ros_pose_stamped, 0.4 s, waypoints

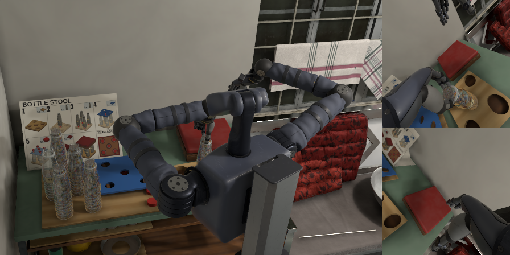R 450 -391 315, 0 0 -100, 100 0 0, 96, tips 15 -12 123, 21 106 124, 4 106 125, -13 107 122, -28 104 102. L 389 -169 242, 0 0 -100, -84 55 0, 29, tips 15 -23 124, 24 -67 126, 6 -68 126, -10 -43 56, -22 -42 51. Base. Camera -759 875 1255, 65 -54 -53, -62 -79 5
right_pose: {position: {x: 0.4504, y: -0.3915, z: 0.3152}, orientation: {x: -0.707, y: -0.707, z: 0.000, w: 0.000}}
right_gripper: {position: 0.0960}
right_thumb: {thumb_x: 0.0149, thumb_y: -0.0120, thumb_z: 0.1231}
right_index: {index_x: 0.0211, index_y: 0.1056, index_z: 0.1242}
right_middle: {middle_x: 0.0039, middle_y: 0.1063, middle_z: 0.1253}
right_ring: {ring_x: -0.0126, ring_y: 0.1067, ring_z: 0.1216}
right_little: {little_x: -0.0282, little_y: 0.1043, little_z: 0.1022}
left_pose: {position: {x: 0.3888, y: -0.1689, z: 0.2424}, orientation: {x: -0.476, y: 0.880, z: 0.000, w: 0.000}}
left_gripper: {position: 0.0292}
left_thumb: {thumb_x: 0.0153, thumb_y: -0.0233, thumb_z: 0.1241}
left_index: {index_x: 0.0238, index_y: -0.0674, index_z: 0.1255}
left_middle: {middle_x: 0.0063, middle_y: -0.0677, middle_z: 0.1255}
left_ring: {ring_x: -0.0100, ring_y: -0.0430, ring_z: 0.0558}
left_little: {little_x: -0.0219, little_y: -0.0420, little_z: 0.0508}
base: {forward: 0.0000, left: 0.0000, turn_left: 0.000}

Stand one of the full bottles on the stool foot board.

right_pose: {position: {x: 0.4509, y: -0.3916, z: 0.3149}, orientation: {x: -0.707, y: -0.707, z: 0.000, w: 0.000}}
left_pose: {position: {x: 0.3887, y: -0.1689, z: 0.2433}, orientation: {x: -0.476, y: 0.880, z: 0.001, w: 0.000}}
left_gripper: {position: 0.0311}
left_thumb: {thumb_x: 0.0153, thumb_y: -0.0212, thumb_z: 0.1242}
left_index: {index_x: 0.0239, index_y: -0.0692, index_z: 0.1253}
left_middle: {middle_x: 0.0063, middle_y: -0.0689, middle_z: 0.1250}
left_ring: {ring_x: -0.0102, ring_y: -0.0433, ring_z: 0.0557}
left_little: {little_x: -0.0215, little_y: -0.0420, little_z: 0.0508}
base: {forward: 0.0000, left: 0.0000, turn_left: 0.001}
